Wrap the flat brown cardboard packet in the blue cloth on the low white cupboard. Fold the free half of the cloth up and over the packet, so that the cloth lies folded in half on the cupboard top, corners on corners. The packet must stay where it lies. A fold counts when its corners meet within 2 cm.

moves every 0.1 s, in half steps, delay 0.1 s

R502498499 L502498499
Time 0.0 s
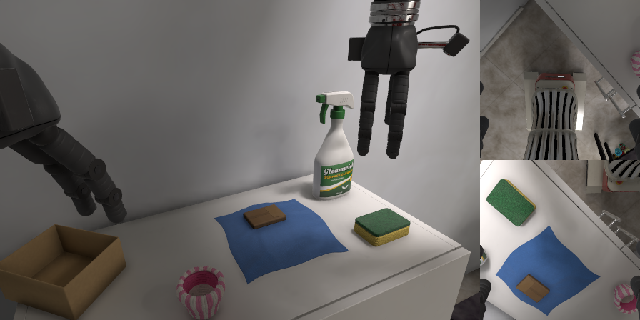C524 R553542364500600500463500407126t518426647i518574647m482574647r482426647e634477358 L460539294500600500537500593126t518574647i518426647m482426647r482574647e473494214

R501502502500498500500t500504500i500496500m500496500r500504500
R499510509499494498500t500507500i500493500m500493500r500507500
R496526518500488494500t500510500i500490500m500490500r500510500
R494542527501480489500t500510500i500490500m500490500r500510500
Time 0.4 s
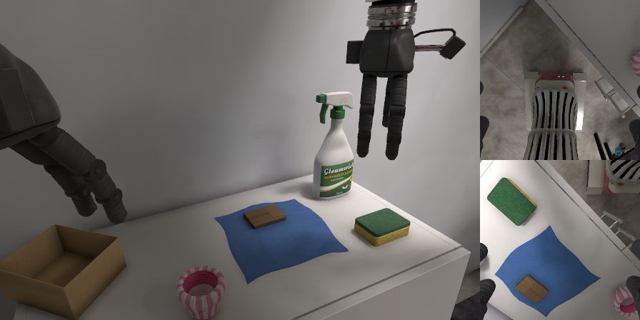C524 R552543365501600500466500406120t518432647i518568647m482568647r482432647e634478359 L460539294500600500537500593126t518574647i518426647m482426647r482574647e473494214

R492560534500474487500t500509500i500490500m500490500r500510500
R491574537499468485500t500507500i500489500m500489500r500511500
R490580535501466483500t500505500i500489500m500489500r500511500
R491582530501466483500t500505500i500489500m500489500r500511500
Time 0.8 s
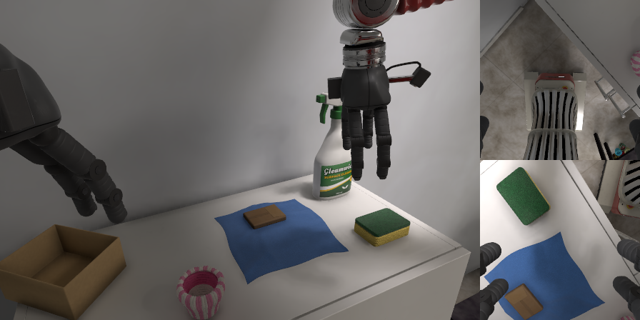C524 R551557372511599500485502401096t518443647i518555647m482555647r482445647e626482366 L460539294500600500537500593126t518574647i518426647m482426647r482574647e473494214

R494586525501466483500t500506500i500489500m500489500r500511500
R495588523501466485500t500507500i500489500m500489500r500511500
R496586518501466485500t500508500i500489500m500489500r500511500 L502496499
R496582514499468485500t500509500i500489500m500489500r500511500
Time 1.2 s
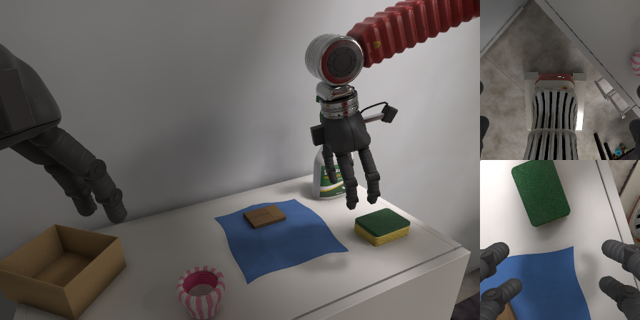C524 R549576378523597505511503401076t518450647i518542647m482542647r482458647e614488374 L460539294500600500537500593126t518574647i518426647m482426647r482574647e473494214

R498572507500472487500t500509500i500488500m500488500r500512500
R499564504501476489500t500509500i500488500m500488500r500512500
R501550502500482494500t500509500i500488500m500488500r500512500
R501538502501488496500t500509500i500494500m500494500r500506500
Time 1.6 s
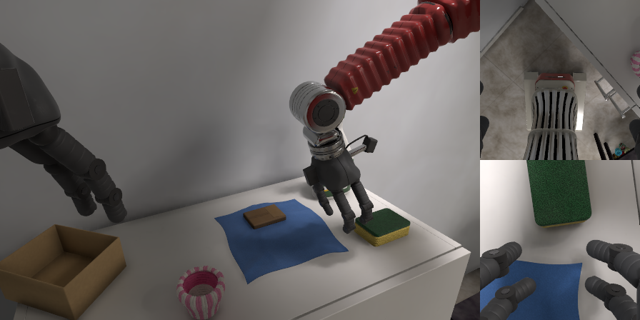C524 R549591380531594510530500405052t518461647i518529647m482529647r482471647e602492378 L460539294500600500537500593126t518574647i518426647m482426647r482574647e473494214

R500526500t500510500i500495500m500495500r500505500
R502516499500498500500t500511500
R502508499t500504499i500493498m500493498r500507498
Rt500510496i500483494m500483494r500517494
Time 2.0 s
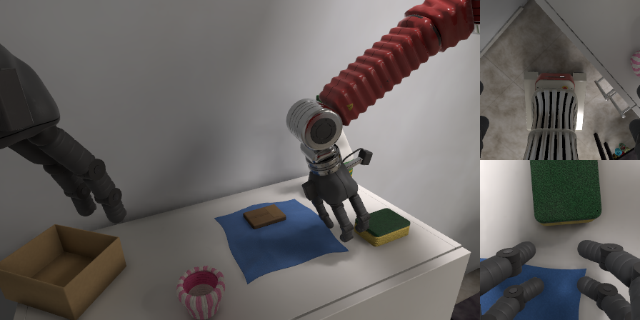C524 R549597380532594511534500406033t518474647i518523647m482523647r482477647e597494379 L460539294500600500537500593126t518574647i518426647m482426647r482574647e473494214

Rt500503500i500501500m500501500r500499500
Rt500504500i500498500m500498500r500502500
Rt500499502i500509503m500509503r500491503
hold
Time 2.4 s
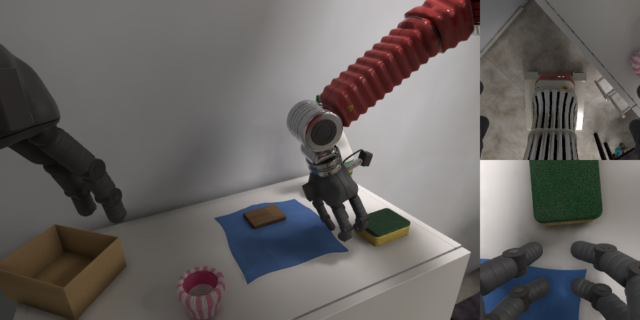C524 R549597380532594511534500406023t518478646i518517645m482517646r482483646e597495380 L460539294500600500537500593126t518574647i518426647m482426647r482574647e473494214

R502496499
R504494499
hold
hold
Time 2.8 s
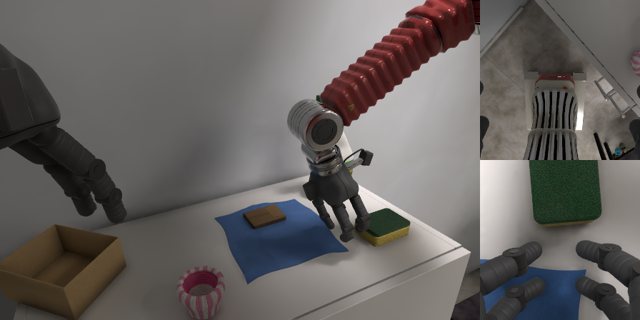C524 R549597380532594511534500406028t518478647i518522647m482522647r482478647e598494380 L460539294500600500537500593126t518574647i518426647m482426647r482574647e473494214

hold
R499498498
R499502498
R497504499
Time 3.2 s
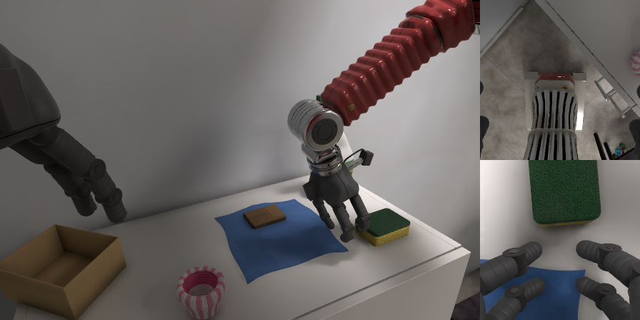C524 R549597380532594511534500406028t518478647i518522647m482522647r482478647e598494380 L460539294500600500537500593126t518574647i518426647m482426647r482574647e473494214

R497506499
R497506499
R499506498
R499506498
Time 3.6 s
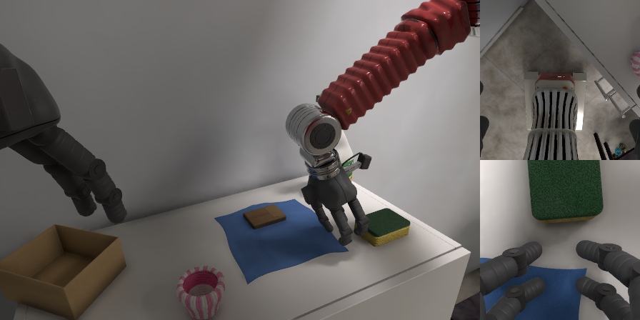C524 R549598380532594511534500406028t518478647i518522647m482522647r482478647e596495380 L460539294500600500537500593126t518574647i518426647m482426647r482574647e473494214

R500506500
R500506500
R502508499
R502508499
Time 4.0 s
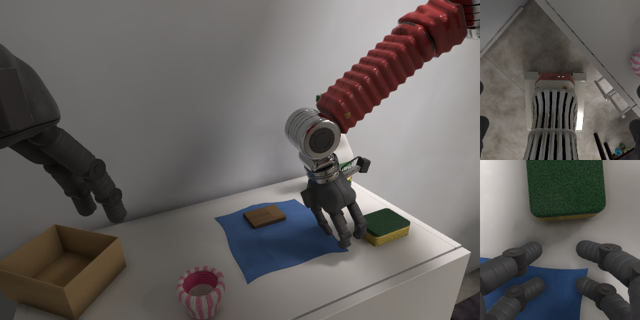C524 R548600380532594511534500406028t518478647i518522647m482522647r482478647e595496380 L460539294500600500537500593126t518574647i518426647m482426647r482574647e473494214

R502506499
R502506499
R502506499
R502498499
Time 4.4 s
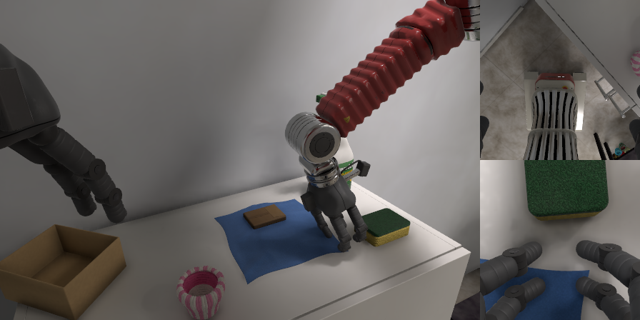C524 R548602380532594511534500406028t518478647i518522647m482522647r482478647e594496380 L460539294500600500537500593126t518574647i518426647m482426647r482574647e473494214

Rm500501500r500499500
hold
hold
hold
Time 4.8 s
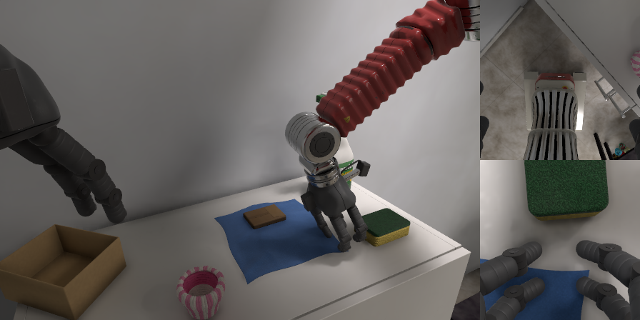C524 R548602380532594511534500406028t518477647i518522647m482522646r482478646e594496380 L460539294500600500537500593126t518574647i518426647m482426647r482574647e473494214

hold
R502500499
hold
R502502499
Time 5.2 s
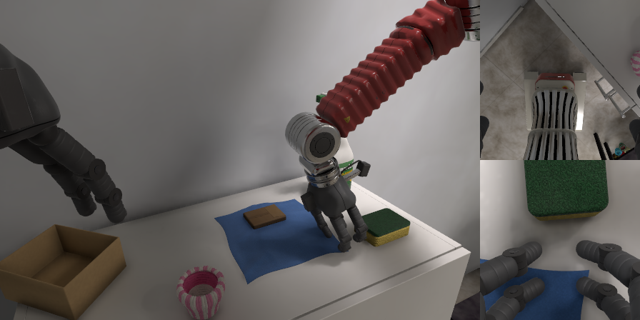C524 R548602380532594511534500406028t518477647i518522647m482522646r482478646e594496380 L460539294500600500537500593126t518574647i518426647m482426647r482574647e473494214

hold
hold
R501502502t500504500i500496500m500497501r500503501
R499502504t500505500i500495500m500496501r500504501
